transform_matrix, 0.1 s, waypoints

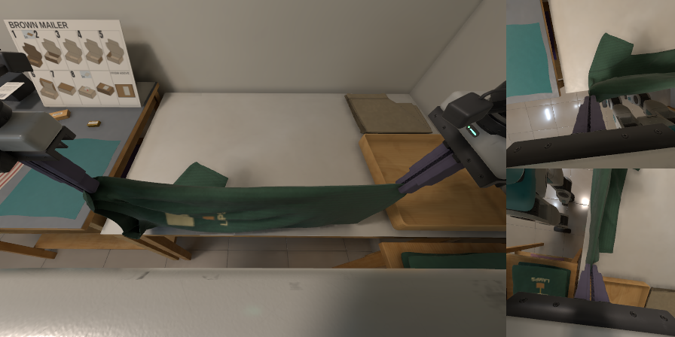R 317 -302 1038, 3 0 -100, 100 0 3, 4. L 316 326 1039, 4 0 -100, 0 -100 0, 2. Base. Head 0 56. Camera 141 0 1358, 56 0 -83, 0 -100 0
right matrix: -0.002 0.999 0.033 0.317 1.000 0.002 0.001 -0.302 0.001 0.033 -0.999 1.038; gripper: 0.004
left matrix: 0.999 -0.002 0.038 0.316 -0.002 -1.000 -0.002 0.326 0.038 0.002 -0.999 1.039; gripper: 0.002
base: 0.000 0.000 0.000
head: 0.002 0.979

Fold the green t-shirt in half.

right matrix: -0.001 0.998 0.056 0.321 1.000 0.001 -0.001 -0.302 -0.001 0.056 -0.998 1.030; gripper: 0.000
left matrix: 0.999 -0.001 0.038 0.320 -0.001 -1.000 -0.001 0.326 0.038 0.001 -0.999 1.031; gripper: 0.000
base: -0.001 0.000 0.000
head: 0.003 0.977
